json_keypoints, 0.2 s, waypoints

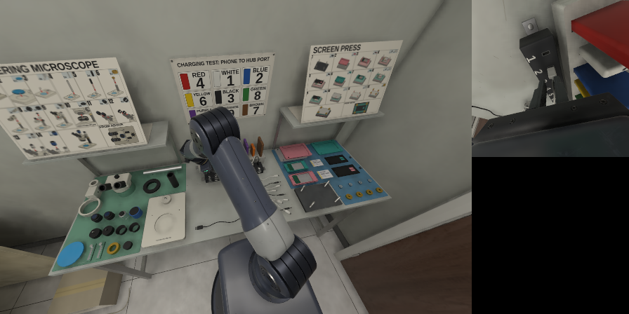R 551 137 82, 14 -41 -90, 99 1 15, 18. Base. Head -12 48. Camera 18 138 762, 65 -14 -74, -21 -98 0
{"arm": {"points": [534.8, 186.3, 190.5, 532.2, 136.6, 79.6, 569.8, 136.9, 85.2]}, "base": [0.0, 0.0, 0.000], "head": [-0.210, 0.839]}

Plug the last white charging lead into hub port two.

{"arm": {"points": [540.0, 184.7, 179.7, 537.8, 135.2, 68.8, 575.3, 135.4, 74.4]}, "base": [0.5, -0.5, 0.001], "head": [-0.223, 0.848]}
